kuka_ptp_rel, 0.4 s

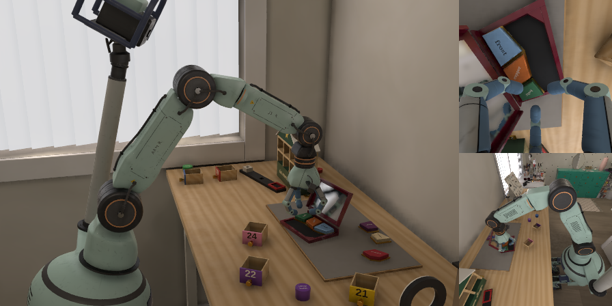R joints 0 15 92 1 60 -144, 505 8 805, -1 2 -100, -80 59 2, 43, tips 0 -30 132, 25 14 132, -26 15 133. Torso joints 52. Base. Camera -23 -1342 1467, 21 93 -31, 97 -23 -1

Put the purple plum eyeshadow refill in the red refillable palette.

PTP_REL {A1 3.64, A2 0.24, A3 -10.33, A4 0.76, A5 10.16, A6 -5.04}
GRIP(47.2)
SET_thumb({thumb_x 0.0, thumb_y -1.9, thumb_z 0.0})
SET_index({index_x 0.9, index_y 1.0, index_z 0.0})
SET_middle({middle_x -1.0, middle_y 0.6, middle_z 0.0})
